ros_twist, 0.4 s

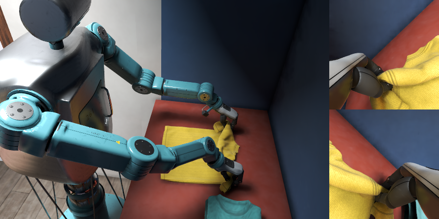R 624 10 28, 11 0 -99, 99 0 11, 0, tips 18 39 124, 22 53 126, 5 47 125. L 623 310 30, 11 0 -99, -99 0 -11, 0, tips 19 -44 123, 22 -56 127, 4 -43 122. Base. Camera 459 -643 886, -11 77 -63, 99 15 1

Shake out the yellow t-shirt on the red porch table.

right_twist: {linear: {x: 0.008, y: 0.000, z: 0.000}, angular: {x: 0.00, y: 0.00, z: 0.00}}
right_gripper: {position: 0.011}
right_thumb: {thumb_x: -0.010, thumb_y: -0.071, thumb_z: 0.027}
right_index: {index_x: 0.004, index_y: 0.062, index_z: 0.016}
right_middle: {middle_x: -0.001, middle_y: 0.043, middle_z: 0.011}
left_twist: {linear: {x: 0.009, y: 0.001, z: -0.001}, angular: {x: 0.00, y: 0.00, z: 0.00}}
left_gripper: {position: 0.012}
left_thumb: {thumb_x: -0.010, thumb_y: 0.074, thumb_z: 0.027}
left_index: {index_x: 0.003, index_y: -0.060, index_z: 0.016}
left_middle: {middle_x: -0.001, middle_y: -0.045, middle_z: 0.012}
cmd_vel: {linear: {x: 0.000, y: 0.000}, angular: {z: 0.000}}
